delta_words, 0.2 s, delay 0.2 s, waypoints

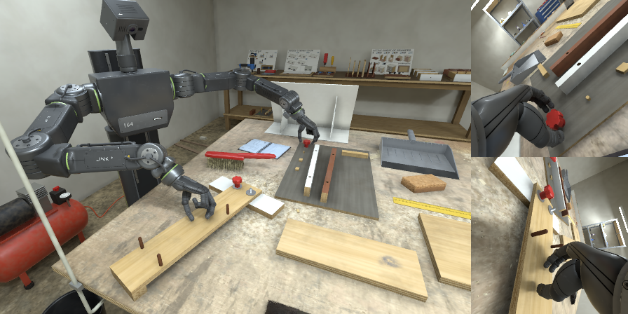R -109 431 513, 11 89 -44, 98 -2 21, 28, tips 12 19 104, 20 59 105, 6 60 105, -8 34 56, -18 33 50. L 316 437 1023, 0 100 0, -92 0 39, 41, tips 13 -12 104, 20 -66 105, 5 -66 105, -8 -33 55, -18 -33 50. Base. Camera 476, -1 45 89, 100 3 0

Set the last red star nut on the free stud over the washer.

R left 1 down 7 near 1 tipleft 1 open 2t500500500i503505501m500499500r500500500l500500500 L right 0 tipaway 1 close 14t500494500i500507500m500509500l500500500
